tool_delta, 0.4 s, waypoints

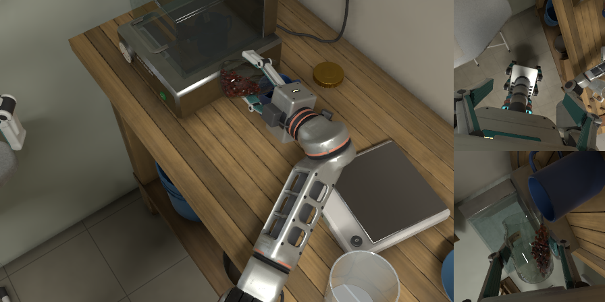R 22 794 736, -53 18 83, -16 94 -30, 76. L -330 472 340, 0 100 0, 100 0 0, 144. Camera 926, -2 83 56, 100 3 0

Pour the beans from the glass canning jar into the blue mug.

R504495498502497514490 L499500500500500500500
